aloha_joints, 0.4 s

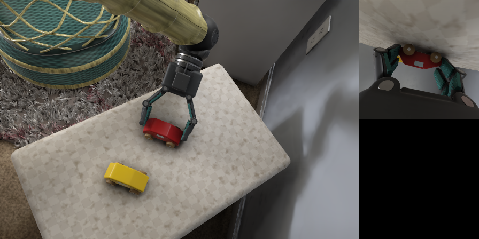R joints 92 -9 46 88 60 97 -28, 731 95 480, 62 -60 -50, 70 71 0, 89. Torso joints 378. Camera 919 -65 1054, -30 32 -90, 44 88 17
[1.603, -0.157, 0.803, 1.537, 1.039, 1.689, -0.492, 0.79, 0.378]

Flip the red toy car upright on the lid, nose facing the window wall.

[1.600, -0.156, 0.802, 1.539, 1.036, 1.683, -0.486, 1.00, 0.378]
